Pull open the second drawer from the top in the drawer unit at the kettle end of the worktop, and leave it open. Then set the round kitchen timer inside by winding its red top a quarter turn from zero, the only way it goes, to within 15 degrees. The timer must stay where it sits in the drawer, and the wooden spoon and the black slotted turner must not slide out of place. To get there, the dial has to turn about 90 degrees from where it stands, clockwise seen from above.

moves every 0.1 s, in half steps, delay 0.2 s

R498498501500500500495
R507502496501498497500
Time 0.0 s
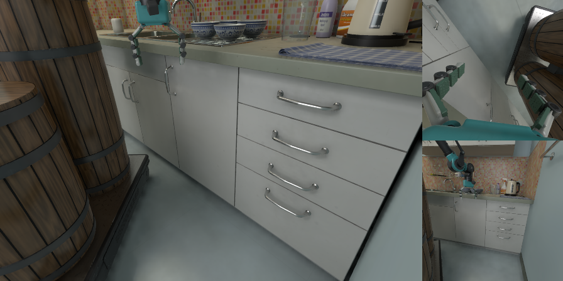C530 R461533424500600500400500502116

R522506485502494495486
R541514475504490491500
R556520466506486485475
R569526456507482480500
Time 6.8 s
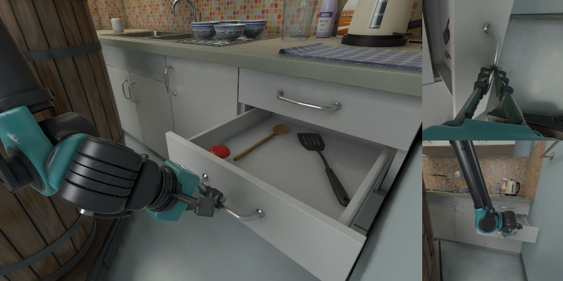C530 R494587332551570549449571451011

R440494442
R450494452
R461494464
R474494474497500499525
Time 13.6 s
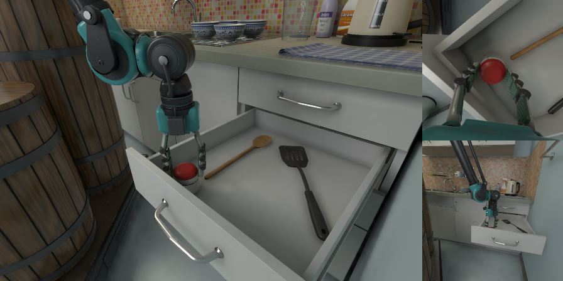C530 R481581358500600500600500499061

R500514500500576500500
R499514498500598500500
R497514499500608500500
R497514499500610500500
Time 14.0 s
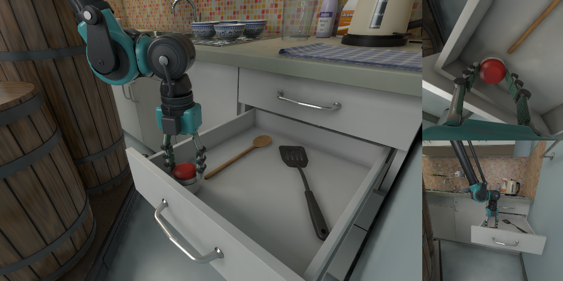C530 R481581358500600500587500450061

R497514499500610500500
R498514501500608500500
R497514502500588500500
R497514502500564500500
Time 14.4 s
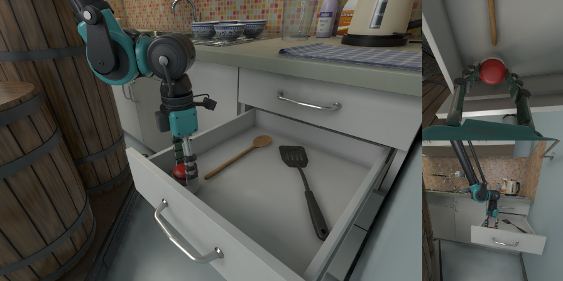C530 R482581358500600500534500406061

R497514502500536500500
hold
hold
R497506502500500500510
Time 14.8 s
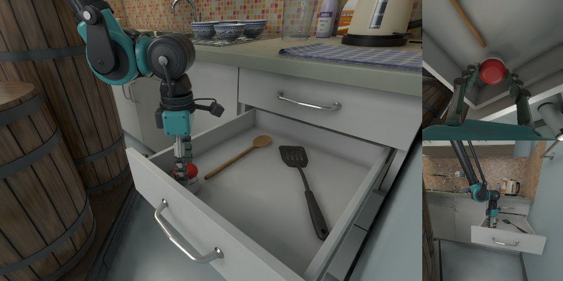C530 R482581358500600500495500400061

R497498502500500500514
hold
hold
hold
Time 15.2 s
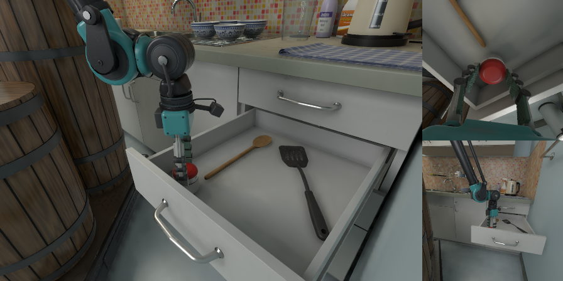C530 R481581358501600500495500400061

hold
hold
R498492501
R498476501
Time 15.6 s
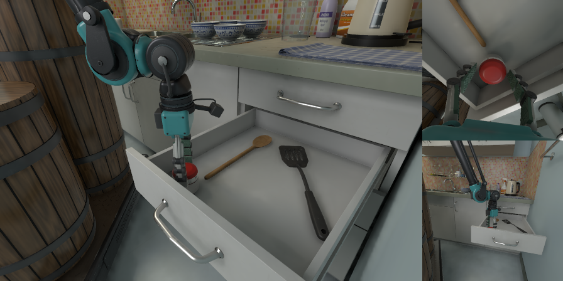C530 R481581358500600500495500400075

R500456500
R500432500
R498416501
R497406502
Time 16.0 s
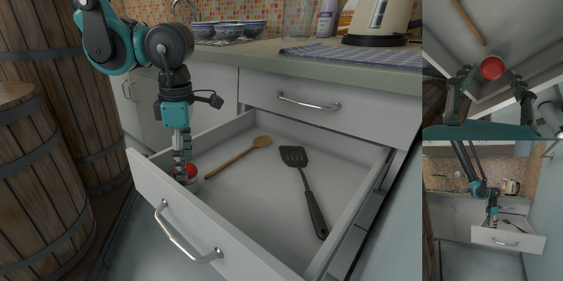C530 R481573358500600500495500400075

R498408501
R498424501
R498446501
R498470501
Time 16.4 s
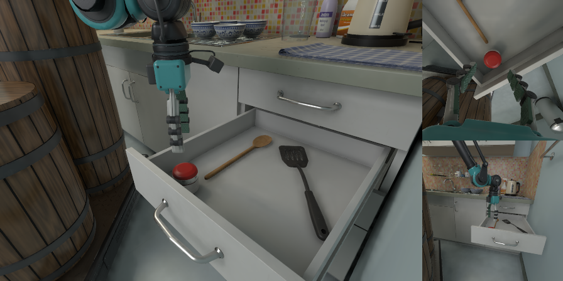C530 R481555358500600500495500400075

R500488500
hold
hold
hold
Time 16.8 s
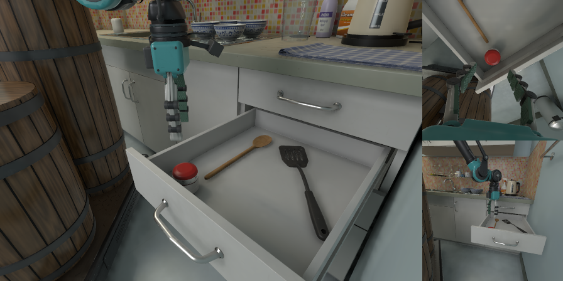C530 R481551358500600500495500400075

hold
hold
hold
hold
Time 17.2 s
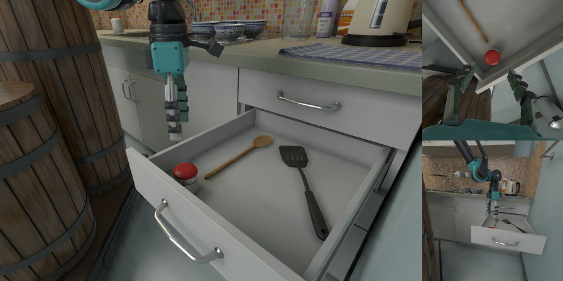C530 R481551358500600500495500400075

hold
hold
hold
hold
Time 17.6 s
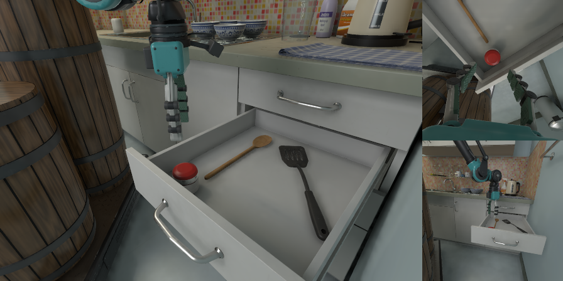C530 R481551358500600500495500400075

hold
hold
hold
hold
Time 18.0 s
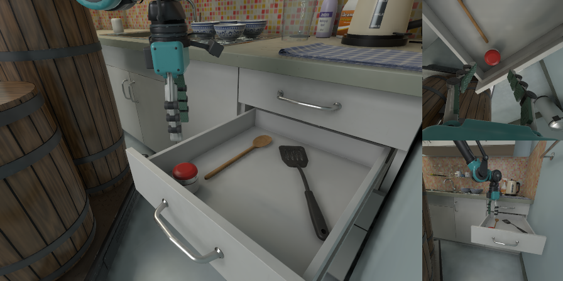C530 R481551358500600500495500400075

done
